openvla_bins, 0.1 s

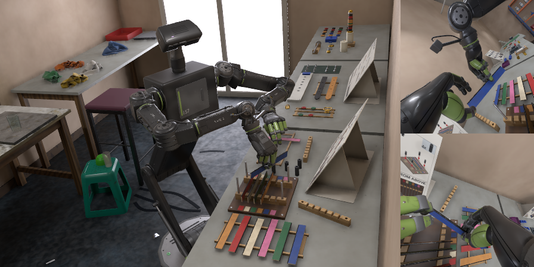R 247 114 1574, 3 82 57, 65 41 -64, 0, tips 15 40 125, 23 54 125, 7 54 126, -10 43 56, -22 41 51. L 300 38 1651, 23 94 -25, 4 25 97, 35, tips 15 -22 124, 24 -72 126, 6 -72 125, -10 -40 66, -21 -39 59. Base. Camera 1051, -13 -88 -45

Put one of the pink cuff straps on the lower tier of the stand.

132 133 137 123 119 119 0 128 128 128 128 128 128 128 128 128 128 128 128 128 128 128 130 127 135 141 131 133 92 128 128 128 128 128 128 128 128 128 128 128 128 128 128 128 128 128 128
